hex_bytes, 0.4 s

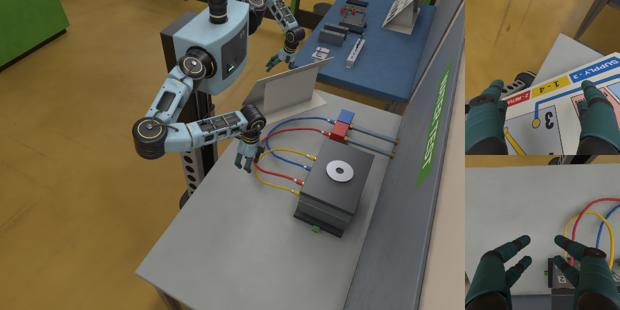R 45 901 714, -3 100 2, 50 0 87, 35, tips 19 -26 131, 19 26 131, -19 25 131, -19 -26 131. L 236 1000 1408, -20 96 17, 98 20 1, 112, tips 19 67 131, 19 -66 131, -19 -66 131, -19 66 131. Base. Camera 1981, -1 77 64, 100 1 0

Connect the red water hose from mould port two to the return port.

8067FE7FF800800800B128008008008008008008008008008008008007C46EAB3573276D50D000800800800800800800800800800800800800800800800
